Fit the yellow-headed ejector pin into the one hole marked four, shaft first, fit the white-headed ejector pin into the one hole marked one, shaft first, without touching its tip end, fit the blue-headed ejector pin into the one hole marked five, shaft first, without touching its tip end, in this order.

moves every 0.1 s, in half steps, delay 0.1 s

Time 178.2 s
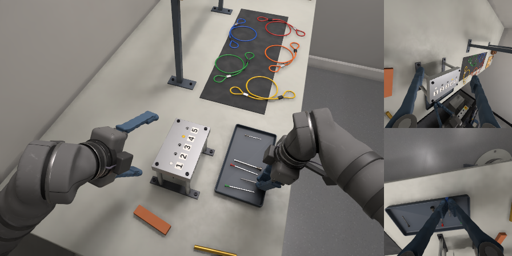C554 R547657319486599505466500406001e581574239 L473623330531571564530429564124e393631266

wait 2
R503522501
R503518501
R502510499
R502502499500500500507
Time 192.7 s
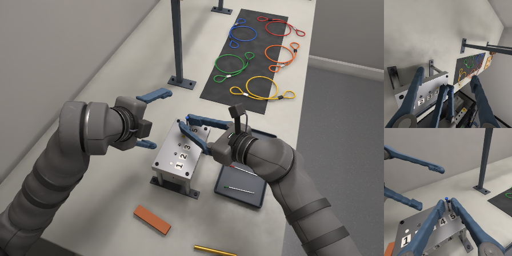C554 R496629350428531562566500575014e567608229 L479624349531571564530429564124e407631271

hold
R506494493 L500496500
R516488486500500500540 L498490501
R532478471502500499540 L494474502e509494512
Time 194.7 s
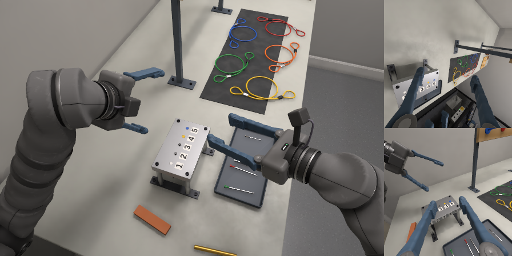C554 R516611332428531563566500575060e589601212 L476609350531571564530429564124e410626279

hold
hold
hold
hold
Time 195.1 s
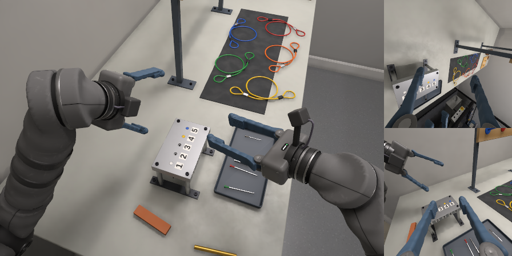C554 R516611332428531563566500575060e589601212 L476609350531571564530429564124e410626279

done
